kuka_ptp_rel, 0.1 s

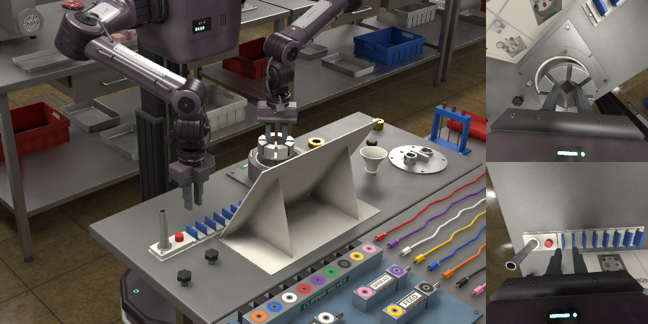R joints 99 59 -123 101 -64 0 128, 456 -324 104, 0 0 -100, -4 100 0, 21. L joints 93 19 -111 109 -70 -4 -46, 380 37 120, 0 0 -100, -70 -71 0, 32. Torso joints 846. Base. Camera 1596 -1192 1013, -65 59 -49, 67 75 1

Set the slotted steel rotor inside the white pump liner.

R: PTP_REL {A1 -1.46, A2 -0.26, A3 -0.19, A4 -1.50, A5 1.34, A6 -0.16, A7 -0.57}
L: PTP_REL {A1 -0.16, A2 -0.12, A3 -0.08, A4 -0.11, A5 0.06, A6 -0.15, A7 0.01}
L: GRIP(50.1)
